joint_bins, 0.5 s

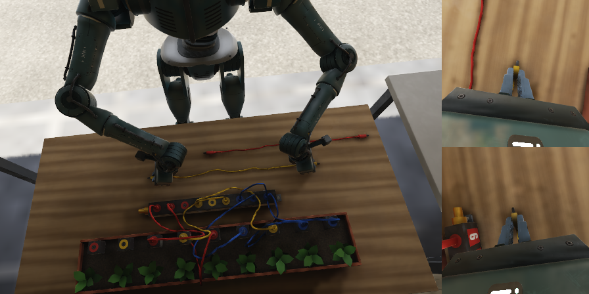R joints 70 22 -102 82 60 -97 -24, 461 -188 847, 1 -50 -86, -100 -1 0, 11. L joints 45 45 -66 88 36 -99 -52, 463 367 847, 1 50 -86, 100 -3 -1, 11. Torso joints 472. Base. Camera 752 58 1729, -40 -1 -92, 8 100 -4

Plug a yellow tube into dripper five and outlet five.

149 160 154 166 142 130 153 0 130 125 157 166 152 108 169 0 128 128 128 128
